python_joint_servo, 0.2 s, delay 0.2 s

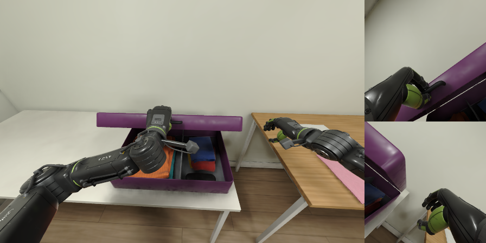R joints 33 76 -32 112 42 -39 41, 555 -373 306, 47 3 -88, 88 8 47, 34, tips 15 22 125, 21 71 125, 4 71 125, -12 72 122, -27 73 109. L joints 62 27 -65 127 -7 -92 66, 534 54 391, 72 -1 -70, -70 4 -71, 0, tips 15 -35 124, 22 -50 125, 4 -50 124, -14 -51 123, -28 -50 109. Torso joints 473. Base. Head 0 36. Camera 116 -2 697, 80 0 -59, 0 -100 0
right.servo_j([0.570, 1.323, -0.558, 1.954, 0.732, -0.679, 0.713])
right.gripper.move(0.034)
right.move_thumb(0.015, 0.022, 0.125)
right.move_index(0.021, 0.071, 0.125)
right.move_middle(0.004, 0.071, 0.125)
right.move_ring(-0.012, 0.072, 0.122)
right.move_little(-0.027, 0.073, 0.109)
left.servo_j([1.090, 0.476, -1.135, 2.211, -0.125, -1.608, 1.147])
left.gripper.move(0.000)
left.move_thumb(0.015, -0.035, 0.124)
left.move_index(0.022, -0.050, 0.125)
left.move_middle(0.004, -0.050, 0.124)
left.move_ring(-0.014, -0.051, 0.123)
left.move_little(-0.028, -0.050, 0.109)
torso.move(0.473)
base.move(0.000, 0.000, 0.000)
head.move(0.001, 0.630)

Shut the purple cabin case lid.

right.servo_j([0.565, 1.328, -0.556, 1.958, 0.730, -0.676, 0.719])
right.move_little(-0.027, 0.074, 0.109)
left.servo_j([1.051, 0.481, -1.153, 2.258, -0.164, -1.637, 1.164])
left.move_thumb(0.018, -0.062, 0.112)
left.move_index(0.020, -0.044, 0.122)
left.move_middle(0.004, -0.047, 0.123)
left.move_ring(-0.012, -0.045, 0.120)
left.move_little(-0.027, -0.049, 0.109)
head.move(0.001, 0.631)
